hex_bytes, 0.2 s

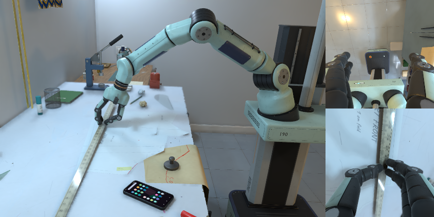R -239 493 1139, -37 93 3, -93 -36 -4, 5, tips 0 -2 173, 15 25 180, -15 25 180. L 627 231 671, 0 100 0, -100 0 1, 152, tips 0 92 177, 15 -91 178, -15 -91 178. Camera 526, 1 35 94, 100 -4 0

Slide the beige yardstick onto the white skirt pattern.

80966575E81A81B7C2FFF800800800800800800800800800801800800800800800000800800800800800800800800800
